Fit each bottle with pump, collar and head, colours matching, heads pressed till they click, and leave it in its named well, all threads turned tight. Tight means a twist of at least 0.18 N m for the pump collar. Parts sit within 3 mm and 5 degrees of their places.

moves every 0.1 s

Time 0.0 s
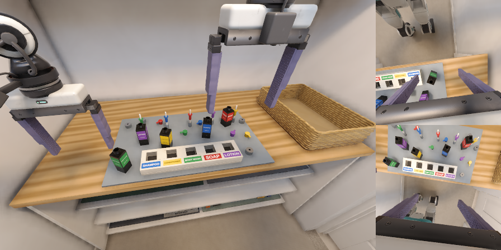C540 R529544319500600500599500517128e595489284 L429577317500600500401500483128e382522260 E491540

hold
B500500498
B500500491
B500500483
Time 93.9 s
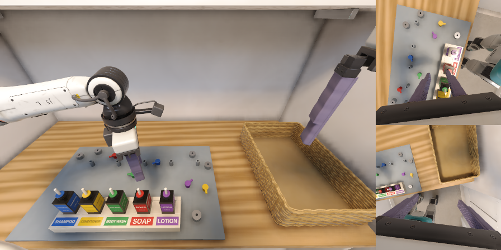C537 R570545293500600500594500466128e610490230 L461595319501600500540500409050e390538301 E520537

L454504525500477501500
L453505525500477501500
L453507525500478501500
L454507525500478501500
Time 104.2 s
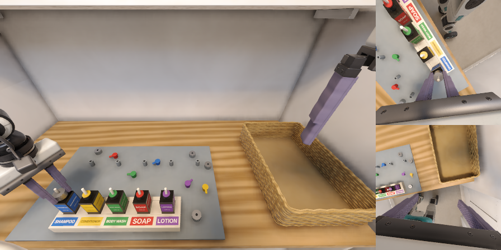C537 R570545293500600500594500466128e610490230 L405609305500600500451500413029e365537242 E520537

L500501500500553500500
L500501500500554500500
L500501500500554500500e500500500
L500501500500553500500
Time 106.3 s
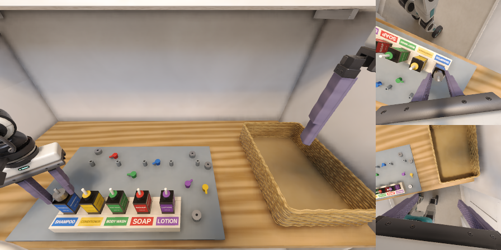C537 R570546293500600500594500466128e610490230 L405610305500600499422499437042e365538242 E520537

L500500500500448500500e500499499
L500500500500448500500
L500500500500448500500e500502500
L500500500500448500500
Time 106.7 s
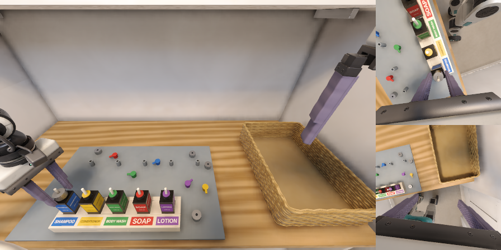C537 R570545293500600500594500466128e610490230 L405609305500600499489499401042e365537242 E520537

L500500500500448500500
L500500500500448500500e499501497
L500500500500448500500
L500500500500449500500
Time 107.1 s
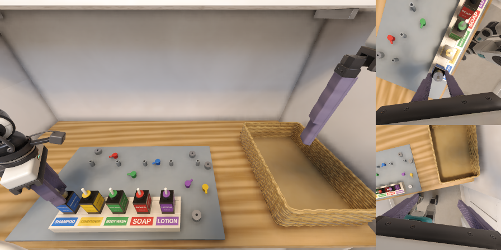C537 R570545293500600500594500466128e610490230 L405610305500600500563499422042e365537242 E520537

L500500500500449500500e500503500
L500500500500448500500
L500500500500448500500
L500500500500448500500
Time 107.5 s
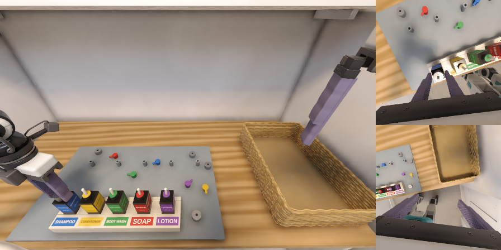C537 R570546293500600500594500466128e610490230 L405610305501600500599499490042e365537241 E520537

L500500500500448500500e500502499
L500500500500448500500
L500500500500448500500
L500500500500448500500e500501500
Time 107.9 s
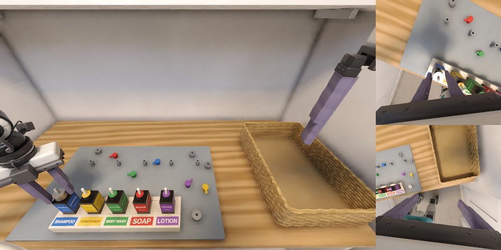C537 R570545293500600500594500466128e610490230 L404609305500600500577499563042e365537241 E520537

L500500500500449500500
L500500500500449500500
L500500500500448500500e501501503
L500500500500448500500
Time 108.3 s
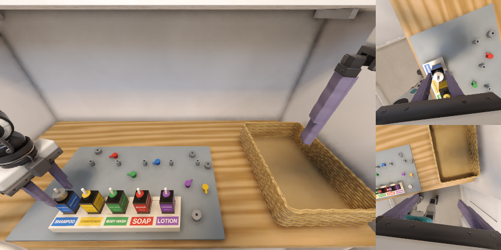C537 R570545293500600500594500466128e610490230 L405609305500600501510499600042e365537241 E520537

L500500500500448500500
L500500500499452500500e499501501
L500500500499470500500
L500500500500489500500
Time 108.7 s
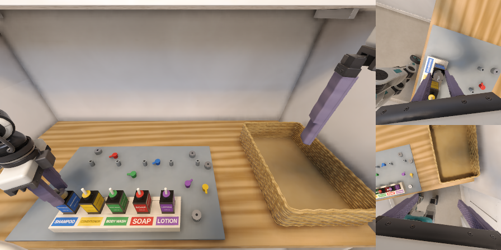C537 R570545293500600500594500466128e610490230 L404609305500600500455500589042e365538241 E520537

hold
L500500500500500500479
hold
hold
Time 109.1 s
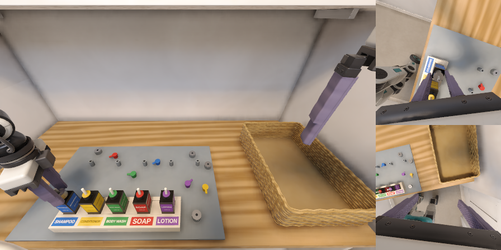C537 R570545293500600500594500466128e610490230 L404609305500600500455500589042e365538241 E520537

hold
hold
hold
L500500500500504500500
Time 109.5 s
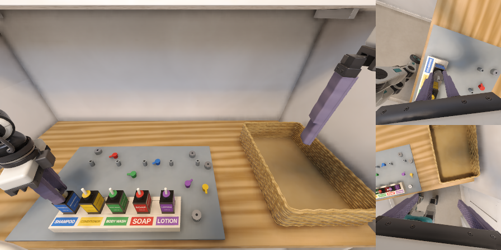C537 R570545293500600500594500466128e610490230 L404609305500600500455500589030e365538241 E520537

L500500500500523500500
L500500500500543500500
L500500500500552500500e500502500
L500500500500553500500
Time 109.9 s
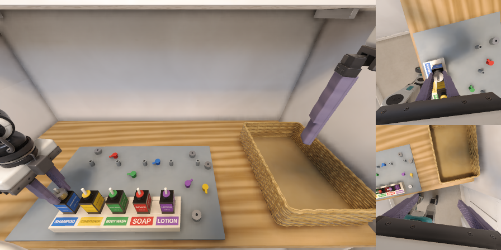C537 R570545293500600500594500466128e610490230 L404609305500600500517500599030e365537241 E520537

L500500500500553500500
L500500500500554500500e500500500
L500500500500554500500
L500500500500554500500
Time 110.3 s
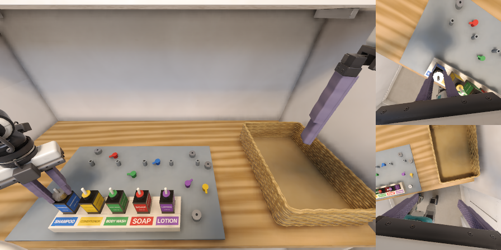C537 R570545293500600500594500466128e610490230 L404609305500600500583500555030e365537241 E520537

L501500500500554500500e499502499
L501500500500553499500
L500500500500553499500
L501500500500554499500e500501500
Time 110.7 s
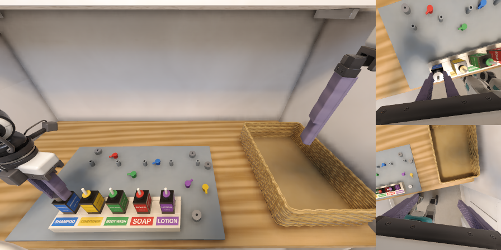C537 R570545293500600500594500466128e610490230 L404610305500600500598500478030e365537241 E520537

L501500500500554500500
L501500500500554499500
L500500500500554499500e500499499
L501500500500553499500
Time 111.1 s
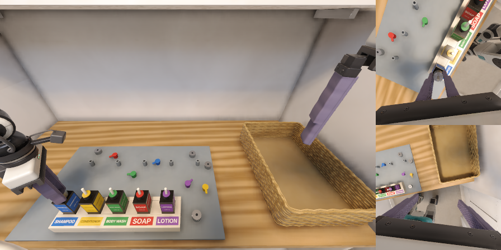C537 R570545293500600500594500466128e610490230 L404610305500600500551500414030e365537242 E520537

L501500500500553499500e500503501
L501500500500554499500
L500500500500554499500
L500500500500554500500e500501501
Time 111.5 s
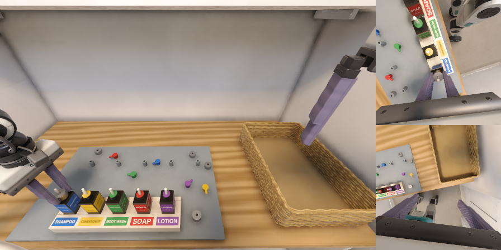C537 R570546293500600500594500466128e610490230 L404610305500600499472499404030e365537242 E520537

L500500500500553500500
L500500500500553500500
L500500500500554500500e500499500
L500500500500555500500
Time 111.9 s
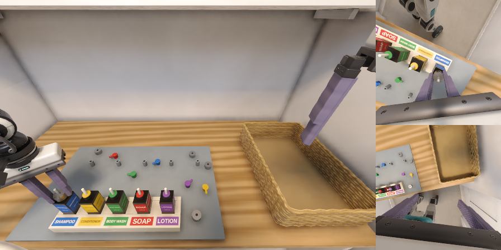C537 R570545293500600500594500466128e610490230 L404610305499600499412499453030e365537242 E520537

L500500500500555500500e500502500
L501500500500551500500
L501500500500532500500
L500500500500513500500
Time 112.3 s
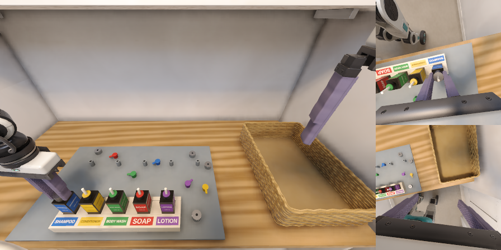C537 R570545293500600500594500466128e610490230 L404610305499600500400499508030e365537242 E520537

hold
hold
L501500500500501500521
hold
hold
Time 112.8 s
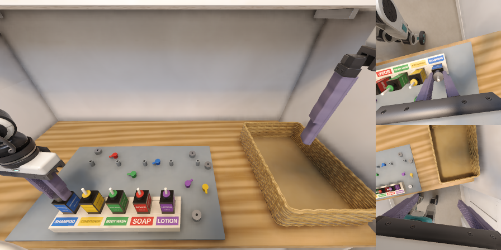C537 R570545293500600500594500466128e610490230 L405610305499600500400499509038e365537242 E520537

hold
L499498500
L499492500
L500483500
